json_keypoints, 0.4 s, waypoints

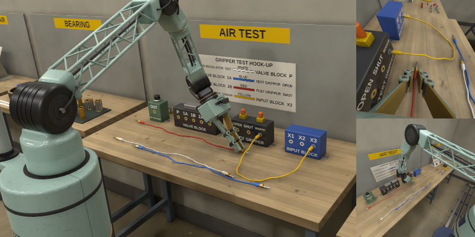R 869 -109 31, -4 -59 -80, -100 6 0, 12. Base. Camera -595 -1039 909, 70 60 -38, 62 -78 -10
{"arm": {"points": [873.7, -37.8, 127.2, 885.6, -110.1, 30.7, 853.4, -108.1, 30.7]}, "base": [0.0, 0.0, 0.000]}

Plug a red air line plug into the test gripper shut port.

{"arm": {"points": [866.3, -40.9, 188.2, 876.8, -111.9, 91.5, 856.8, -112.0, 91.5]}, "base": [0.0, 0.1, 0.000]}
